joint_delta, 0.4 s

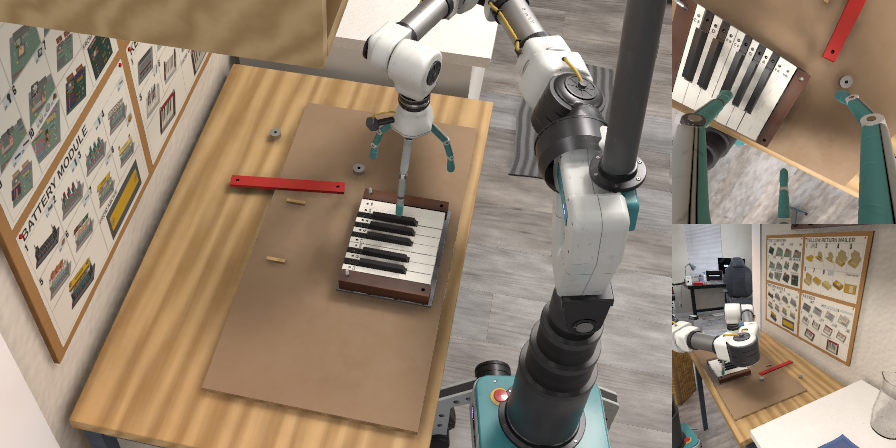R joints 110 77 -95 135 -82 94 -21, 327 -254 110, 1 1 -100, -20 -98 -1, 173, tips 0 -93 201, 80 46 201, -80 46 201. Torso joints 279. Base. Camera 419 1043 1513, 3 -64 -77, -100 -3 -1

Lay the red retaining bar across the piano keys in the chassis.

R496493499479496499486501t500502499i498500499m502499499 B500500500
